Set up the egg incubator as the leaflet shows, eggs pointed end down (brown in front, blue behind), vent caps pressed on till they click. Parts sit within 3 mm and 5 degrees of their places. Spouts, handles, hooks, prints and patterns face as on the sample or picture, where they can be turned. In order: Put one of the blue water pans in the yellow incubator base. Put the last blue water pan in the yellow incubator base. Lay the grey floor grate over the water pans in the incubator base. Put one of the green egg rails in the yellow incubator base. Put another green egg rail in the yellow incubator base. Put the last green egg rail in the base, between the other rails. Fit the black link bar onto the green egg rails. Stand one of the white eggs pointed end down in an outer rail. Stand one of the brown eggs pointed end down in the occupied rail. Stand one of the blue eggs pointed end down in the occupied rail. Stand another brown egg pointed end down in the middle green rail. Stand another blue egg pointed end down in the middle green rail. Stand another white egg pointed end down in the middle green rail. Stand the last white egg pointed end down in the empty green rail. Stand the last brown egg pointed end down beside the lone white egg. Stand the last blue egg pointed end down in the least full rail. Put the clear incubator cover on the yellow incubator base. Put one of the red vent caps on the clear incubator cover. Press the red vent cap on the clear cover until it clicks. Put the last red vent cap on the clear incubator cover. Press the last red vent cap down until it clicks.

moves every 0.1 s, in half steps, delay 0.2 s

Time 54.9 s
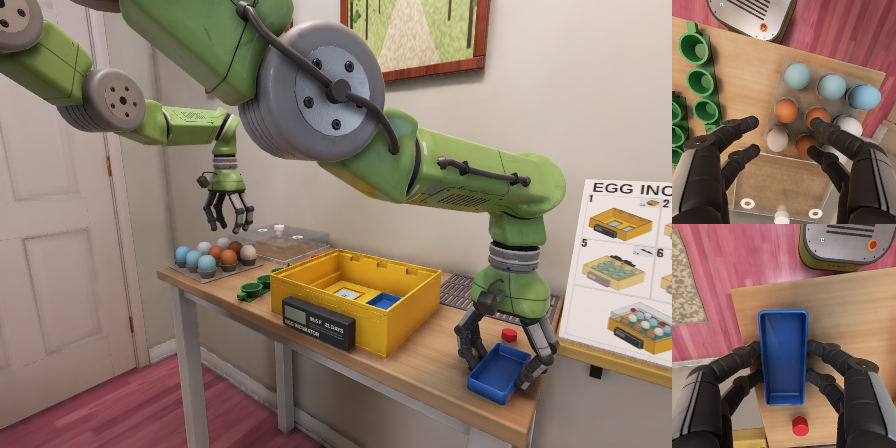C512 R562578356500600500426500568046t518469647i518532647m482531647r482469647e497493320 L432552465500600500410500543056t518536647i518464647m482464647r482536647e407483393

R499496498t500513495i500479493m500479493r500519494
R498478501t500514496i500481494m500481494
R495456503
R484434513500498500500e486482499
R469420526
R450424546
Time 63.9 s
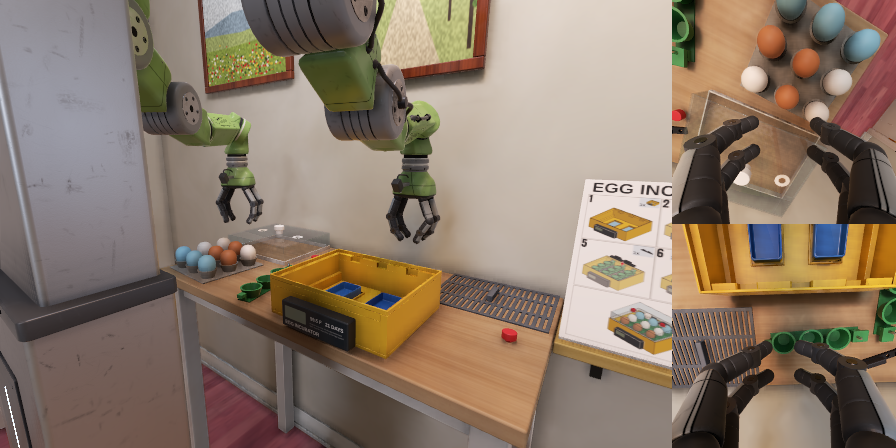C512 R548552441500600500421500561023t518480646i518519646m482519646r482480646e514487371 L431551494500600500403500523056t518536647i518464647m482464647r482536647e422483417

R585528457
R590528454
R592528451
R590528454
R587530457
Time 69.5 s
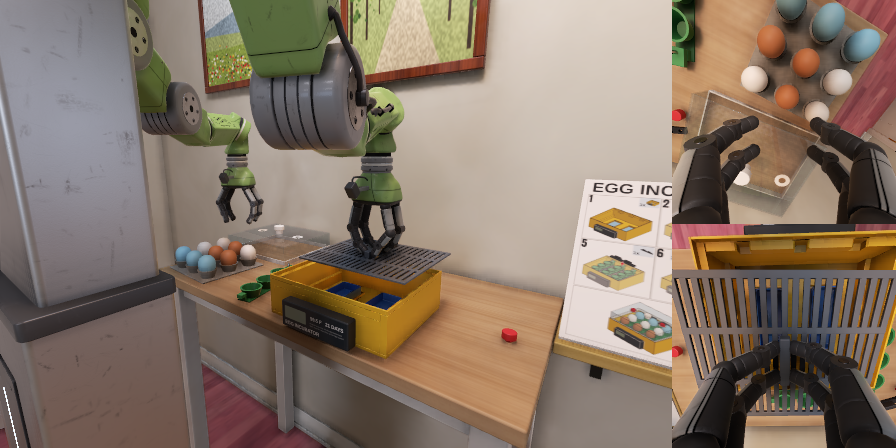C512 R519551409501600500420500560005t518491646i518512646m482511646r482490645e497491336 L431552494500600500403500523056t518536647i518464647m482464647r482536647e422483418

R489532497
hold
R499500498
hold
L499498498
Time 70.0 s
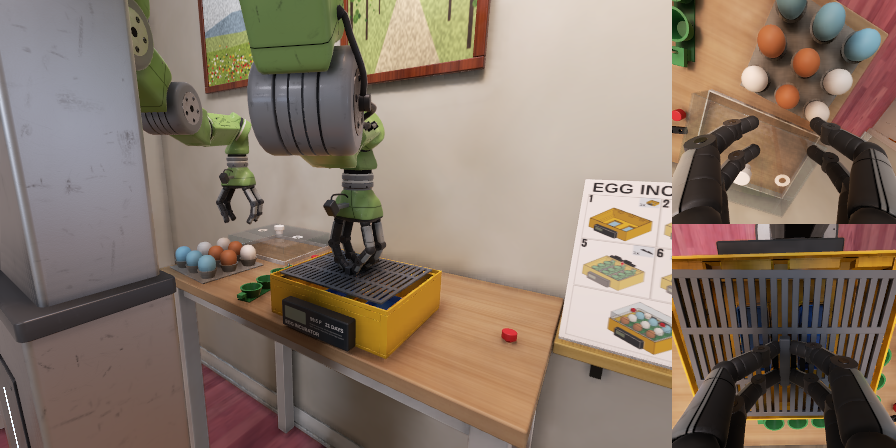C512 R513558408500600500420500560005t518491646i518512646m482511646r482490645e497492332 L431552494500600500403500523056t518536647i518464647m482464647r482536647e422483418

hold
R501500498500498500500
R501502498500496500500
R501506496500496500500
R501512496
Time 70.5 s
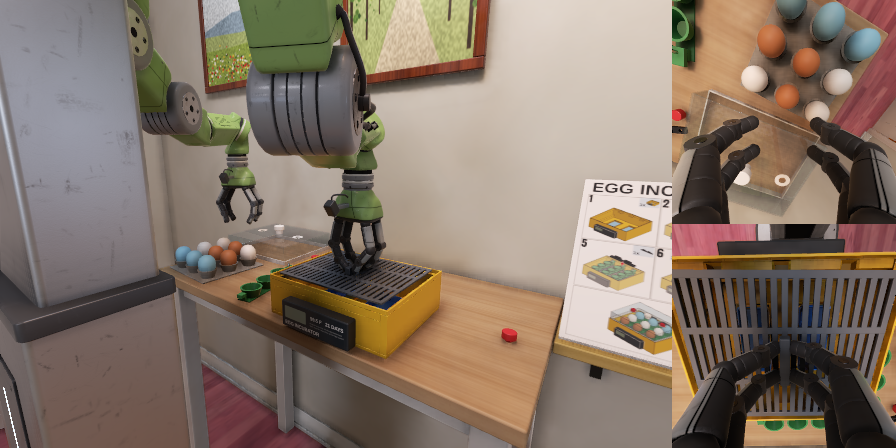C512 R513558407500600500420500559005t518491646i518512646m482511646r482490645e497492332 L431552494500600500403500523056t518536647i518464647m482464647r482536647e422483418

R499520498
R499524498
R499528498
R499530498
R499530498
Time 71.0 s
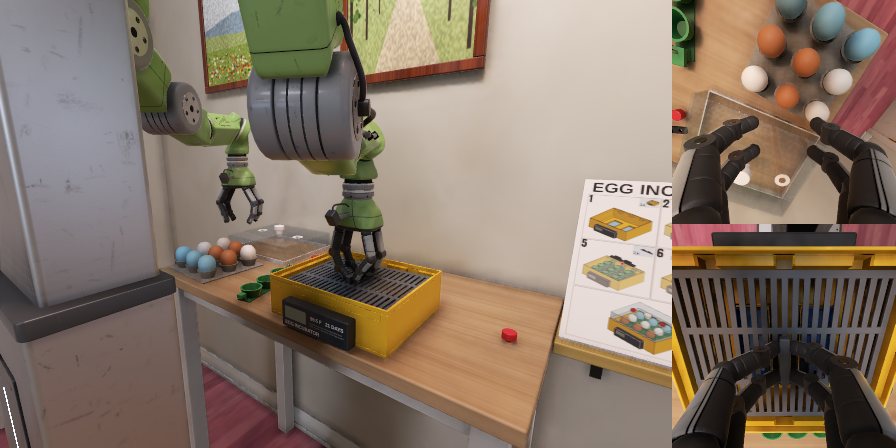C512 R513563407500600500419500558005t518491646i518512646m482511646r482490645e497493332 L431552494500600500403500523056t518536647i518464647m482464647r482536647e422483418

R499526498i500466479r500530482
R499520498
R499514498
R499510496
hold
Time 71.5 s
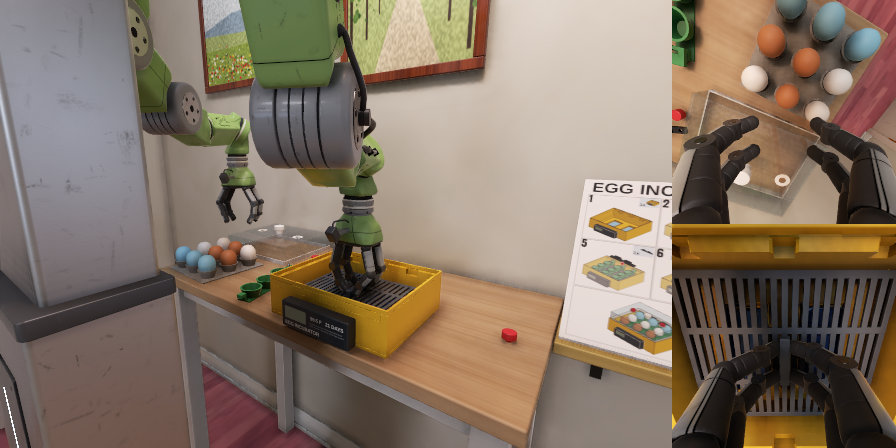C512 R513570407500600500419500558005t518491646i518512646m482511646r482490645e497495333 L431552494500600500403500523056t518536647i518464647m482464647r482536647e422483418

hold
Rt500518491i500473486m500475487r500524488
Rt500506497i500490496m500491496r500509496
Rt500499500i500501500m500501500r500499500
Rt500499500i500501500m500501500r500499500
Rt500499500i500501500m500501500r500499500
Rt500498500i500502500m500502500r500498500
Rt500494500i500505500m500505500r500495500
Rt500491500i500507500m500507500r500493500
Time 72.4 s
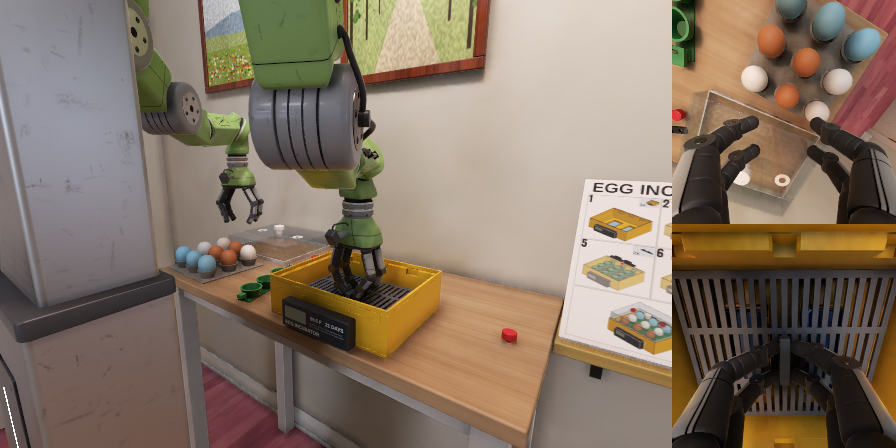C512 R513571407500600500419500558011t518488647i518515646m482514646r482487646e497496332 L431552494500600500403500523056t518536647i518464647m482464647r482536647e422483418

Rt500491500i500505500m500504500
Rt500493499
R500496500t500497500
R500482500t500501500
R501462502t500498500i500506500m500506500r500494500
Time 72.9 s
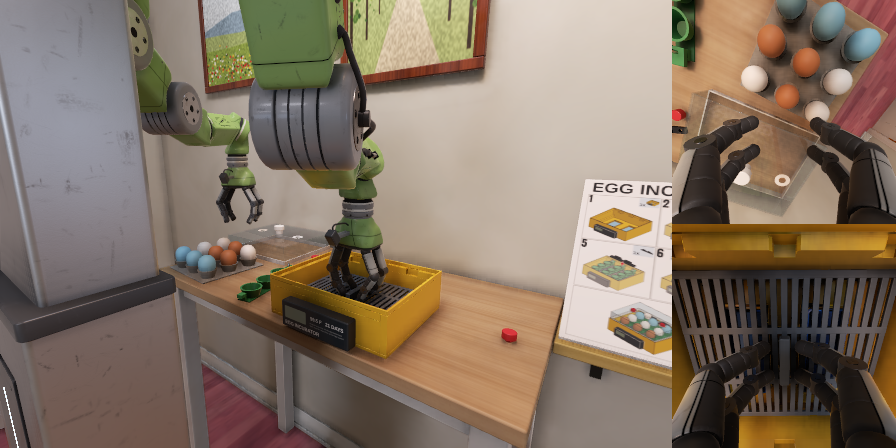C512 R513571407500600500419500558027t518477646i518520646m482519646r482480646e497496332 L431552494500600500403500523056t518536647i518464647m482464647r482536647e422483418

R508444514t500492500i500511500m500512500r500489500
R520434532t500486500i500516500m500516500r500484500
R534444557t500483500i500518500m500518500r500482500
R544460576t500483500i500518500m500518500r500482500
R550476589500498500500t500485500i500515500m500516500r500484500
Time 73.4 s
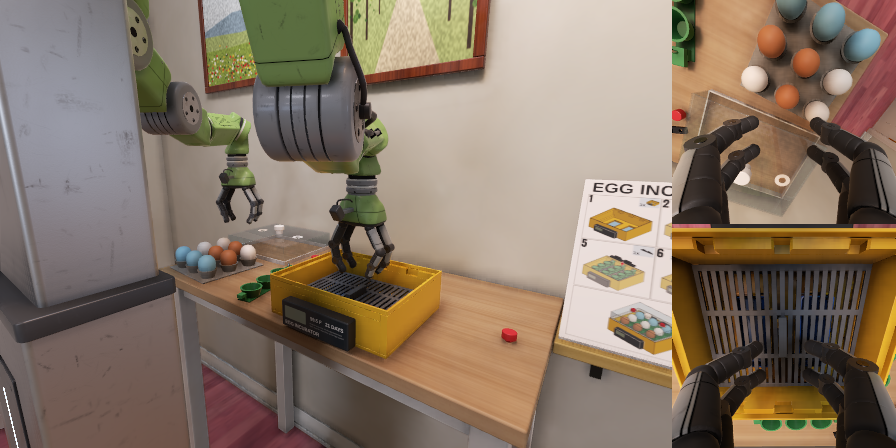C512 R516559412500600501419499558050t518467646i518533647m482532646r482468646e498494335 L431551494500600500403500523056t518536647i518464647m482464647r482536647e422483418

R553486593
R555494590
R552500589
R552510587
R548524584
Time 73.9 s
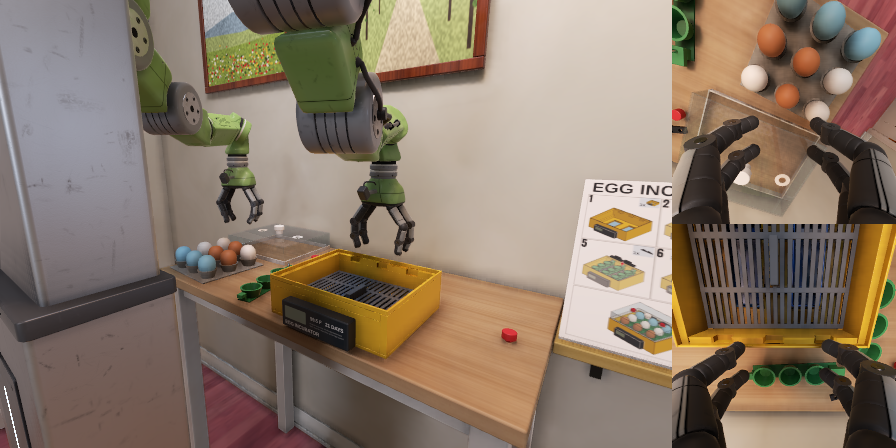C512 R529555435499600500418500558085t518449646i518550647m482550647r482449646e505492359 L431552494500600500403500523056t518536647i518464647m482464647r482536647e422483418

R543544573
R532560557
R518562532
R508552512
R502532499
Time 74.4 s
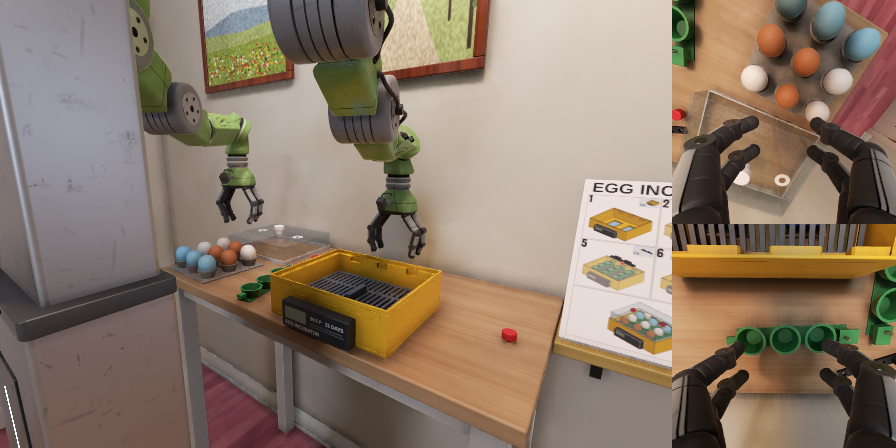C512 R540565455499600499418500557086t518449646i518551647m482551646r482449646e514488382 L431552494500600500403500523056t518536647i518464647m482464647r482536647e422483417

hold
hold
hold
R498512499500498500500
R496524499500496500500
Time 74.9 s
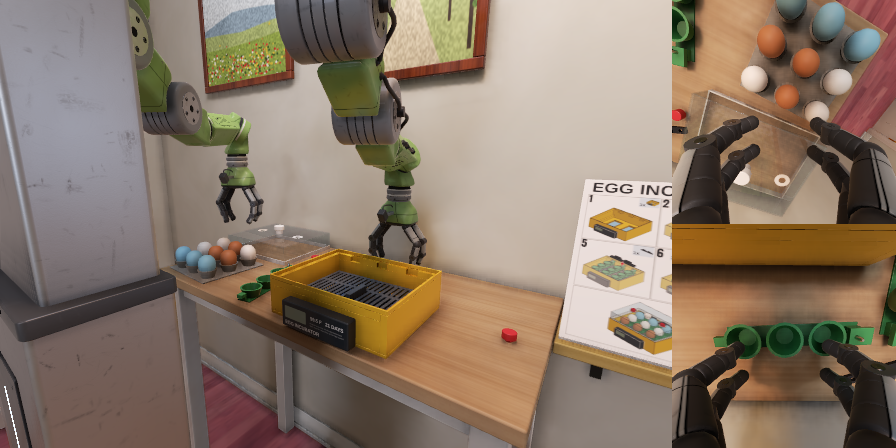C512 R541570455500600500418500558086t518449646i518551647m482551646r482449646e515489385 L431551494500600500403500523056t518536647i518464647m482464647r482536647e422483417

R497528497
R499526496
R499520498
R499516496t500506500i500497500m500497500r500503500
Rt500508500i500492500m500491500r500509500
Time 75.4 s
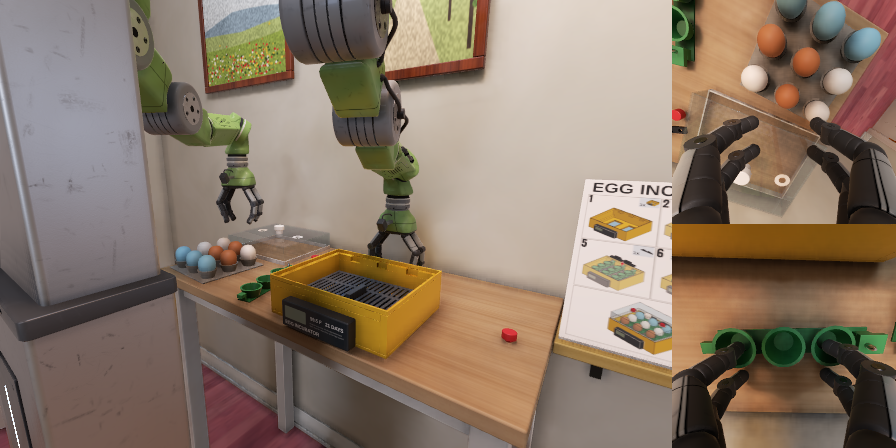C512 R540576456500600500417500556086t518449646i518551647m482551646r482449646e515489386 L431552494500600500403500523056t518536647i518464647m482464647r482536647e422483418

Rt500506500i500489500m500489500r500511500
Rt500505500i500495500m500495500r500505500
Rt500496500i500499500
Rt500507500i500486499m500487499r500513499
Rt500518498i500471495m500472495r500528495
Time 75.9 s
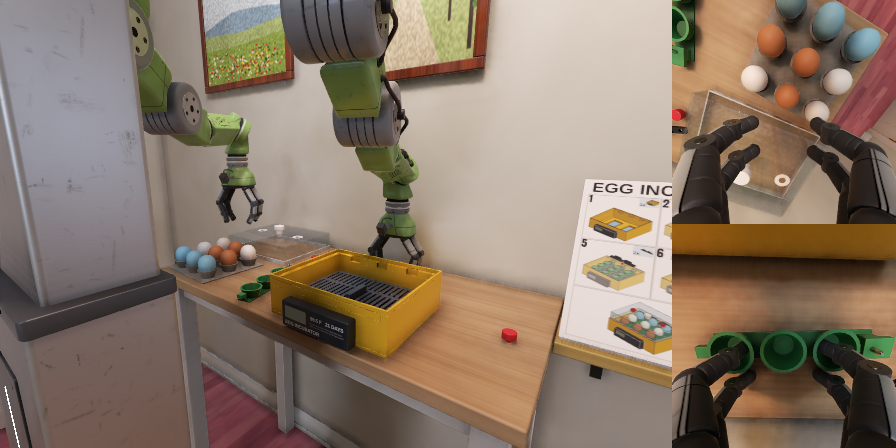C512 R540578455500600500417500556074t518455646i518545647m482542646r482458646e515489387 L431552494500600500403500523056t518536647i518464647m482464647r482536647e422483417

Rt500527496i500462491m500464490r500536490
R499496498t500524496i500467492m500478493r500522493
R499480498i500469494m500493499r500507499
R501460498t500518498i500476496m500508504r500492504
R500434492500504500500t500514499i500481498m500514506r500487506e495488483
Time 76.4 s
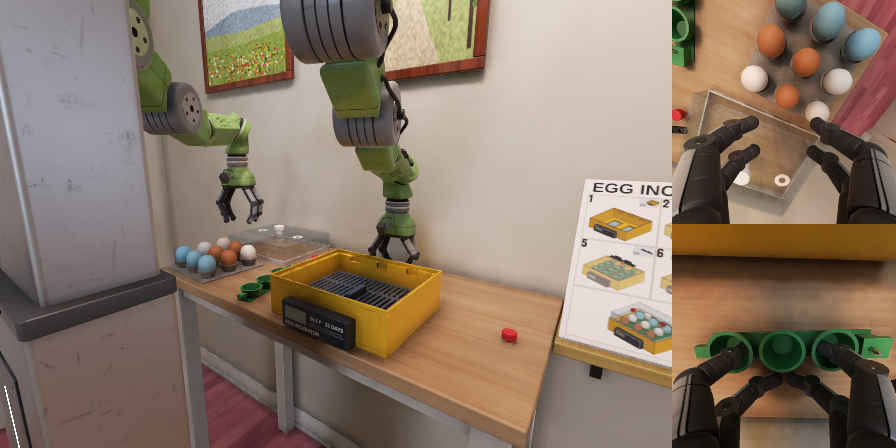C512 R540577455500600500417500556070t518456646i518542647m482508639r482491639e515489386 L431552494500600500403500523056t518536647i518464647m482464647r482536647e422483417

R496416480500512500500t500511499i500485498m500514504r500486504
R492412454500530500500t500509500i500487499m500512503r500488503
R489422430500548500500t500508500i500489499m500509502r500491502
R485438410498564501500t500507500i500490499m500507501r500493501
R482452401498572501500t500506500i500491500m500505501r500495501
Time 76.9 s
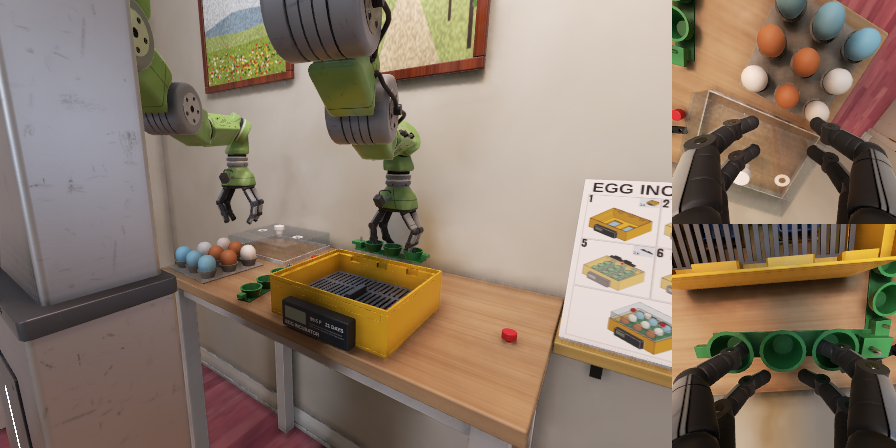C512 R539559450500600501426499568071t518456647i518543647m482525645r482475645e513489379 L431552494500600500403500523056t518536647i518464647m482464647r482536647e422483417

R482468393498576501500i500492499m500504500r500496500
R481476391498578501500t500507500i500491499m500501500r500499500
R481484389496580501500t500509499i500488499m500497499r500502499
R481488389498580501500t500511499i500485499m500494499r500506499
R483496388498580501500i500484498
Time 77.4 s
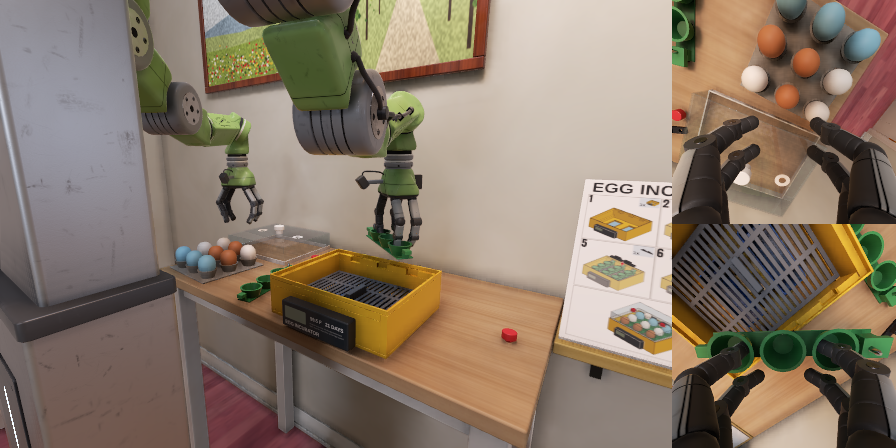C512 R535548424501600501482499598072t518456647i518543647m482531646r482469646e505492355 L431551494500600500403500523056t518536647i518464647m482464647r482536647e422483418

R483502388499580502500t500509500i500485499m500498500r500503500
R483518396499574502500t500508499i500487499m500502500r500498500
R483536409498564501500t500507500i500489500m500504501r500496501
R488548441498542499500t500506500i500490500m500504501r500495501e470500455
R494548473498518501500t500505500i500491500m500504501r500496501
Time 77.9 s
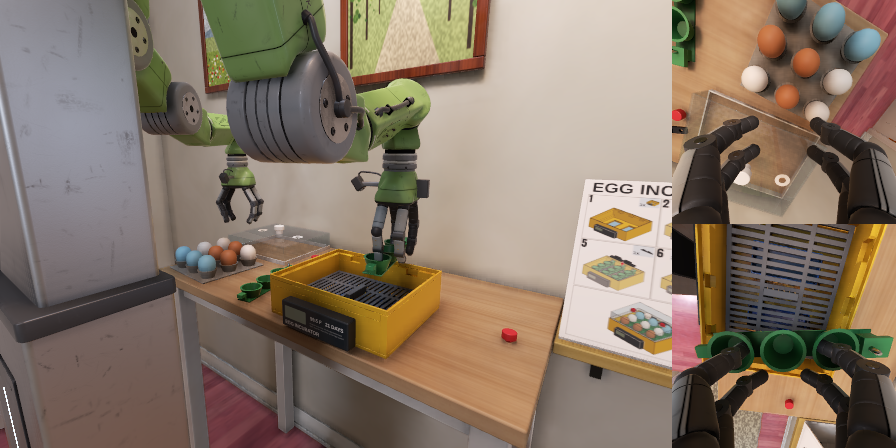C512 R530550397500600501548499587071t518456647i518543647m482527645r482473645e494494331 L431551494500600500403500523056t518536647i518464647m482464647r482536647e422483418

R498532492i500491499
R500512500500500500500t500508499i500488498m500498499r500502499
Rt500510499i500485498m500495499r500505499
Ri500485498m500494499r500505499
R499500496i500486499m500498500r500502500
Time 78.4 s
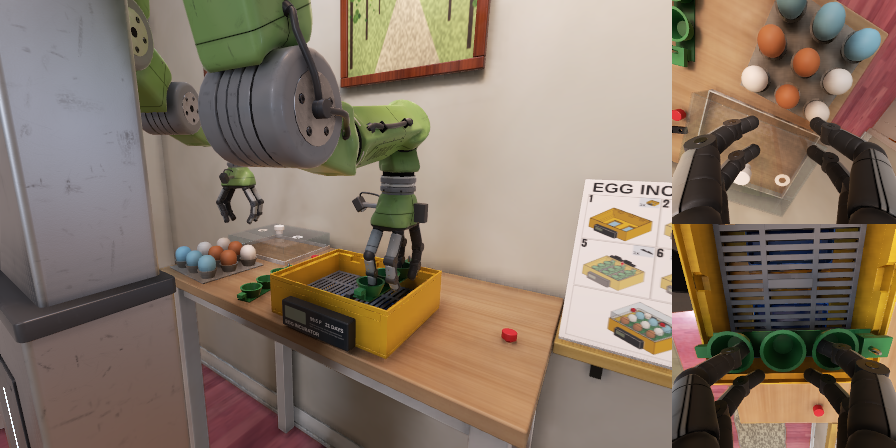C512 R529558392500600500560500580071t518456647i518543647m482530646r482470646e490495325 L431552494500600500403500523056t518536647i518464647m482464647r482536647e422483418

R499508498t500508500i500488499m500501500r500499500
R500518500t500507500i500490500m500504501r500497501
R500524500t500506500i500491500m500505501r500496501
R500526500r500496501
R499522498500502500500
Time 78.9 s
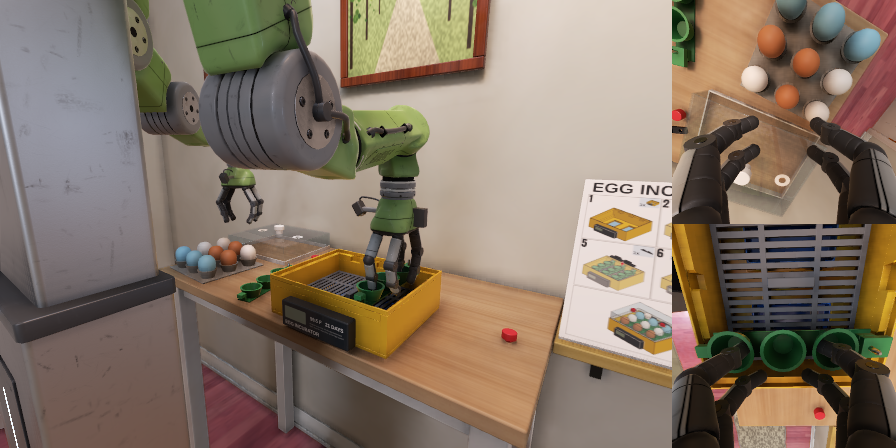C512 R529560392500600499560500580071t518456647i518543647m482529646r482471646e490495326 L431551494500600500403500523056t518536647i518464647m482464647r482536647e422483418

R499516498t500507500i500488499m500499500r500501500
R499508498t500509499i500486498m500496499r500504499
Ri500485498r500505499
R499500498i500486498r500503499
Rt500508500i500488499m500501500r500499500
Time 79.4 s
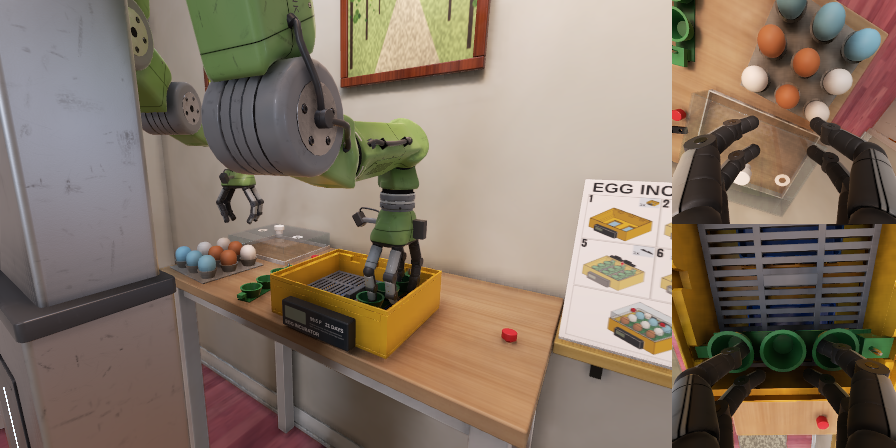C512 R529565392500600499560500580071t518456647i518543647m482529646r482471646e490496326 L431551494500600500403500523056t518536647i518464647m482464647r482536647e422483418

Rt500506500i500492500
Rt500502500i500497500m500501500r500499500
Rt500499500i500501500
Ri500501500m500501500r500499500
Rt500498500i500502500m500502500r500498500
Rt500498500i500502500m500503500r500497500
Rt500495500i500505500m500508500r500492500
Rt500492500i500508500m500517501r500483501
Rt500495500i500505500m500517501r500483501
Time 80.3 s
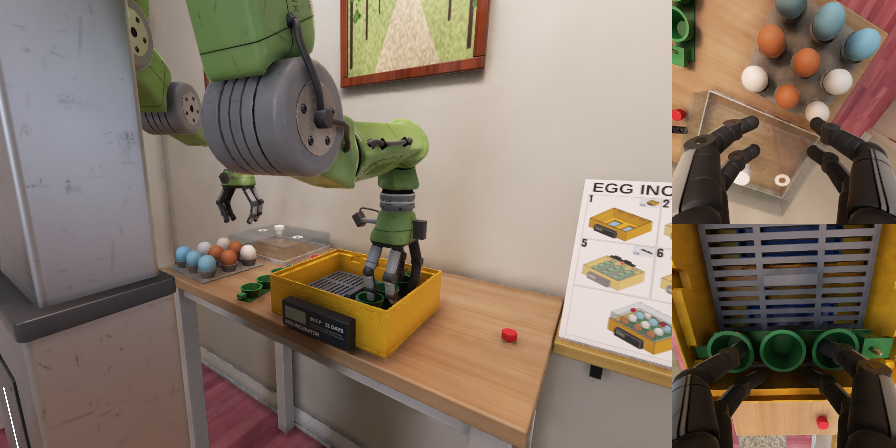C512 R529565392500600500560500580077t518453647i518546647m482531646r482469646e490497326 L431551494500600500403500523056t518536647i518464647m482464647r482536647e422483418

Rt500499500i500501500
Rt500503500m500506500r500494500
hold
R499496498t500501500i500500499m500502500r500497500 L501498498t500497500i500503500m500503500r500497500
R499480498r500498500 L511498495500502500500i500505499m500505499r500495499
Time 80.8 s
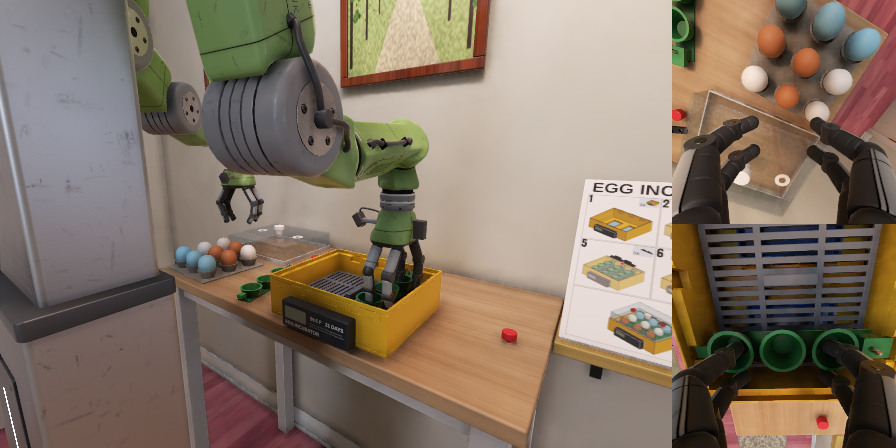C512 R529565392500600499560500580086t518448647i518551647m482549647r482451647e490497326 L431551494500600500403500523056t518536647i518464647m482464647r482536647e422483418

R500458500500496500500i500501500 L524502491500504500500t500489498i500517497m500517497r500483497
R506436505500482500500 L545510497500508500500t500499500i500501500m500501500r500499500
R511424509500466500500 L562516498500510500500t500491498i500511498m500511498r500489498
R520434519500442500500 L573518473500510500500t500503501i500494501m500494501r500506501
R527456525498422501500 L577518443502510499500i500495501m500495501r500505501
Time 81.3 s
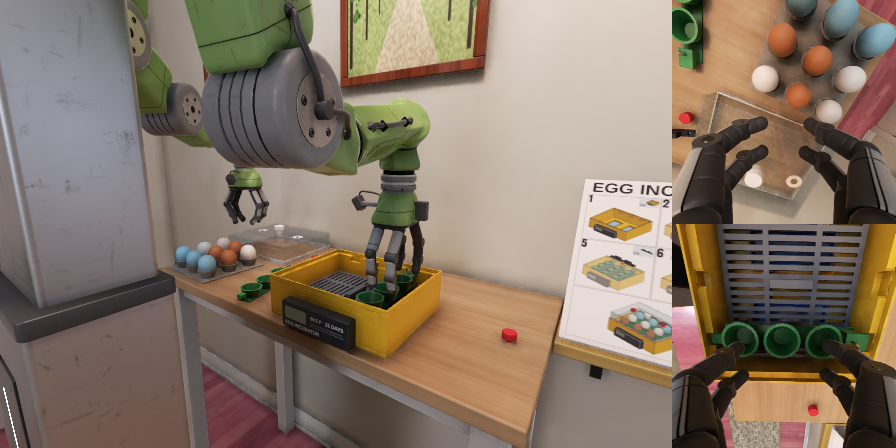C512 R530555393500600500553500585086t518449647i518551647m482550647r482449647e490495326 L438553493500600499404500526041t518530646i518473646m482473646r482527646e423484418

R532476528498412501500 L579520424502512499500
R531484526500410500500 L580518413500512500500
R529492527502410499500 L569518385499510498500
R530494529502408499500e520484532 L551520353499510498500e455500413
R529498527500408500500 L518524327499512498500e427498397
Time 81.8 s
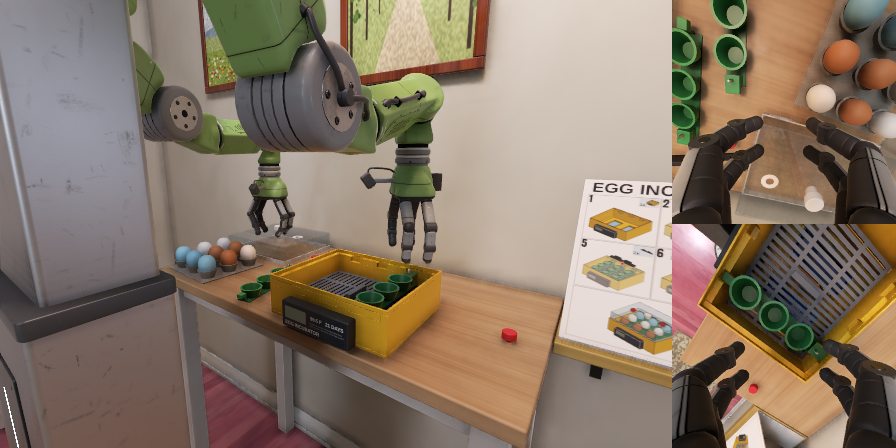C512 R537546400500600500485500599087t518449647i518551647m482550647r482449647e495491334 L458558477499600500407499536047t518531647i518469646m482469646r482531646e424487410

R527498527500410500500 L495528326499510498500
R528502529502412499500 L485534367499508498500
R530504529502410499500 L489536422
R530506531499410498500 L495526468498502499500
R531508532499410498500
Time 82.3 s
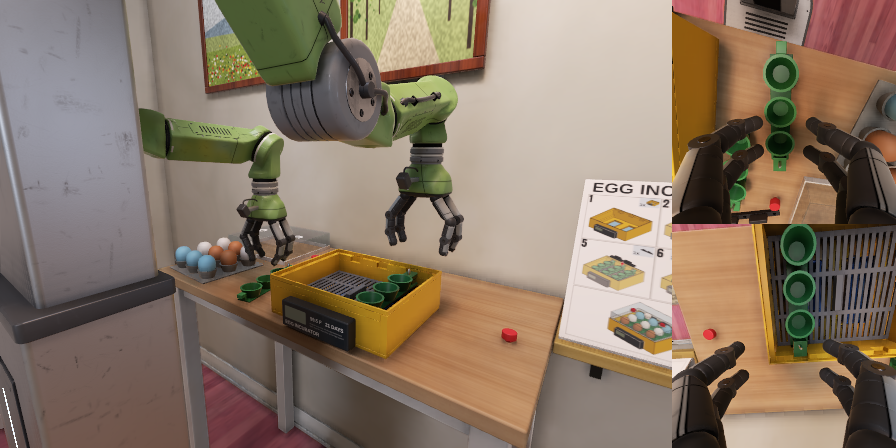C512 R545546407500600500418500557086t518449647i518551647m482550647r482449647e500488343 L461565439499600502410499543047t518532647i518469646m482469646r482531646e407486389

R530508531500410500500
R532508528500410500500e524484532
R529508527502410499500
R527510527502410499500
R527512525502414499500
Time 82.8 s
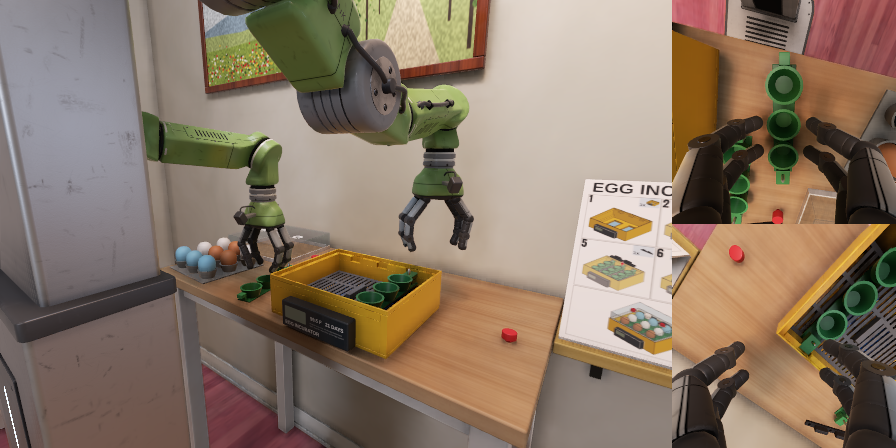C512 R553548415500600500402500480086t518449647i518551647m482550647r482449647e507486352 L461567437500600500410500544047t518532647i518469646m482469646r482531646e405487387

R527510525500418500500 L499500498
R523508520500432500500
R517504516502450499500
R507502508502472499500
hold
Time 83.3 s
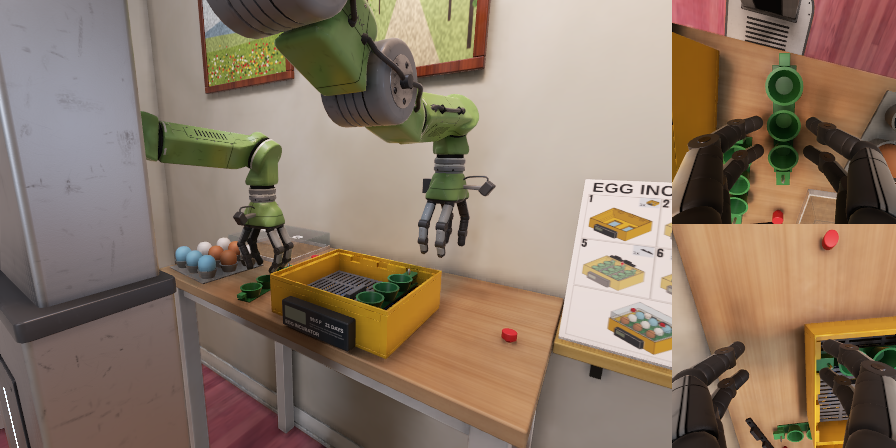C512 R560551422499600499439499421086t518449647i518551647m482550647r482449647e513483360 L461568437500600500410500544047t518532647i518469646m482469646r482531646e405487387

hold
hold
hold
R499500498
L500500500
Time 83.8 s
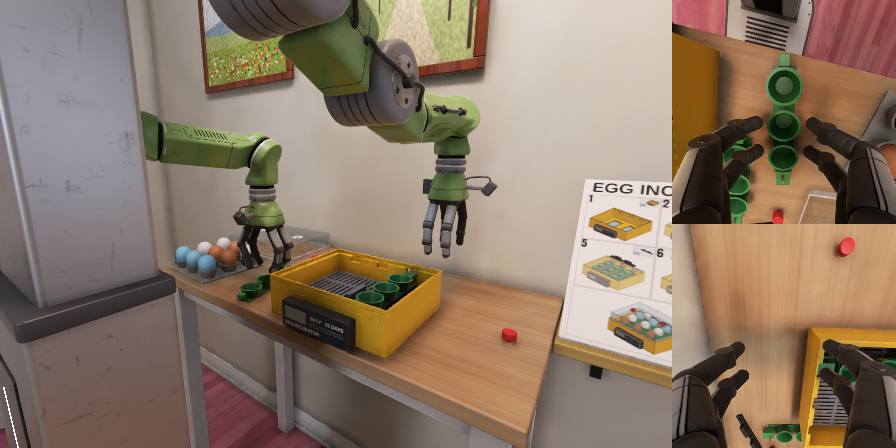C512 R560551423499600500445500416086t518449647i518551647m482550647r482449647e514483361 L461568437500600500410500544047t518532647i518469646m482469646r482531646e405487387

L498504501
L498504501
hold
L499500498
hold
hold
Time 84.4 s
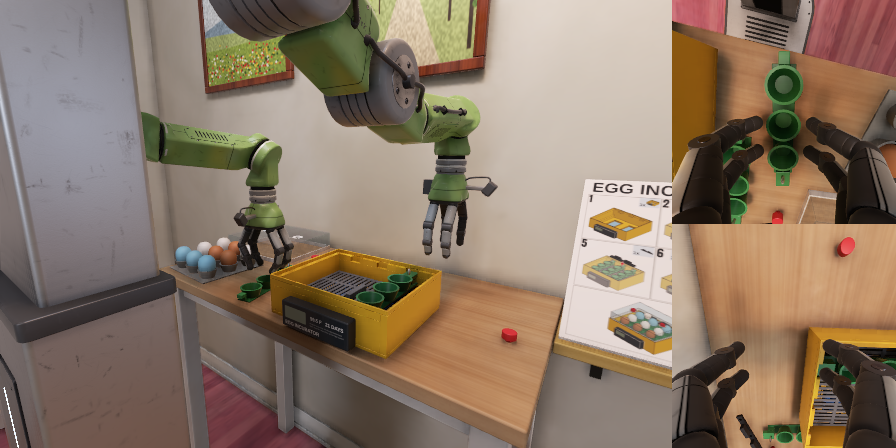C512 R560552423499600500445500416086t518449647i518551647m482550647r482449647e514483361 L461568437500600500410500544047t518532647i518469646m482469646r482531646e405487388

L499510496500498500500
L499520496
Re500498500 L499526496500498500500e500518500
L499526498
L499522498
L498514499
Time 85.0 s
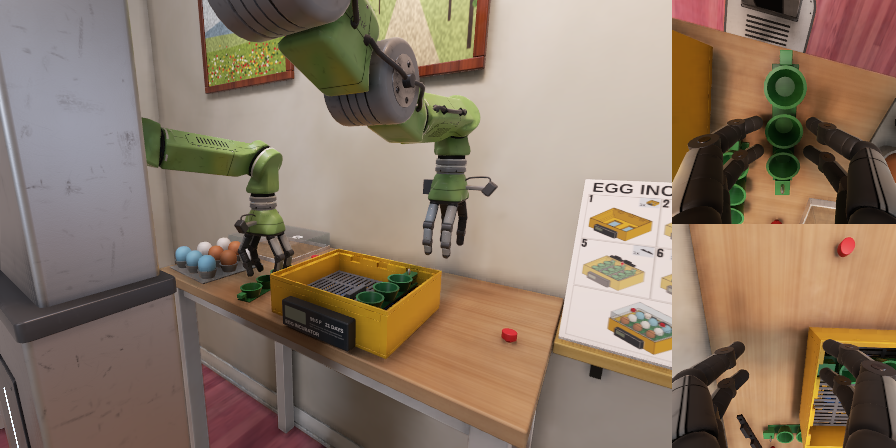C512 R560552423499600500445500416086t518449647i518551647m482550647r482449647e514483361 L461573437500600500410500543047t518532647i518469646m482469646r482531646e405489388

L498508499
hold
L499500498
Lt500498500i500502500m500502500r500498500
Lt500492500i500508500m500508500r500492500
Lt500488500i500512500m500512500r500488500
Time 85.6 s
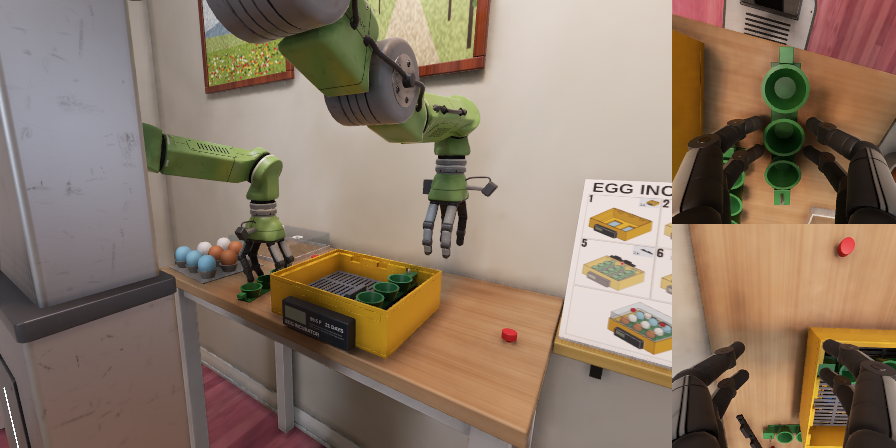C512 R560552423499600500445500416086t518449647i518551647m482550647r482449647e514483361 L461576437500600500409500543047t518532647i518469646m482469646r482531646e405491388

Lt500492500i500508500m500508500r500492500
Lt500497499i500505499m500505499r500495499
Lt500493497i500512496m500513496r500488496
L499498498t500487495i500520493m500520493r500481493
L499482498i500518493m500519493r500482493
L501464498t500493497i500510496m500511496r500489496
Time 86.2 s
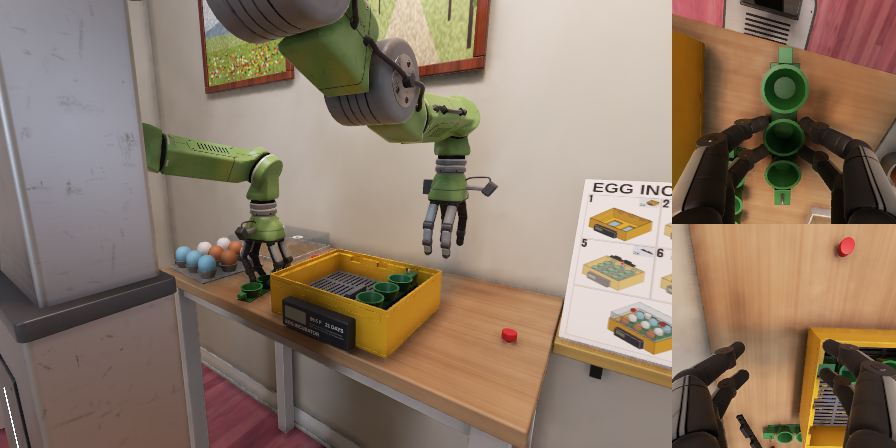C512 R560552423499600500445500416086t518449647i518551647m482550647r482449647e514483361 L461576437500600500410500543032t519524647i518476647m482476647r482524647e405491388

L506442494500502500500i500509497
L517426488t499494498
L535420479500506500500t499493498i500510497m500511496r500488496
L553424467500510500500t499491498i500512497m500513496r500486496
L567440459500512500500t499490497i500514496m500515495r500484495
